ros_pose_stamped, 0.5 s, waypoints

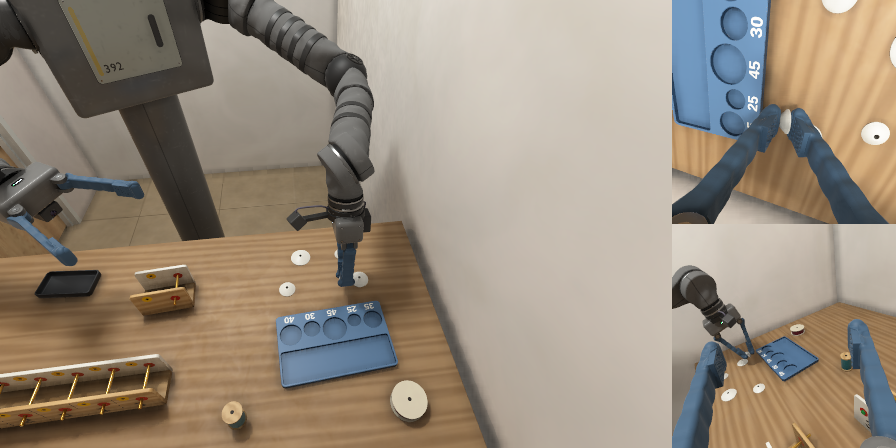R 489 -178 263, 82 57 -7, 57 -82 -4, 124. L 675 152 55, 22 -12 -97, -86 45 -25, 9. Camera 975 -108 644, -54 41 -74, 59 81 2
right_pose: {position: {x: 0.4888, y: -0.1775, z: 0.2633}, orientation: {x: -0.702, y: -0.207, z: -0.646, w: 0.217}}
right_gripper: {position: 0.1240}
left_pose: {position: {x: 0.6745, y: 0.1515, z: 0.0553}, orientation: {x: -0.514, y: 0.848, z: -0.109, w: 0.063}}
left_gripper: {position: 0.0086}

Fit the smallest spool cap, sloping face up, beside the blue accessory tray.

right_pose: {position: {x: 0.4886, y: -0.1776, z: 0.2635}, orientation: {x: -0.701, y: -0.207, z: -0.646, w: 0.218}}
left_pose: {position: {x: 0.7481, y: 0.1225, z: 0.0518}, orientation: {x: -0.516, y: 0.845, z: -0.117, w: 0.075}}
left_gripper: {position: 0.0062}
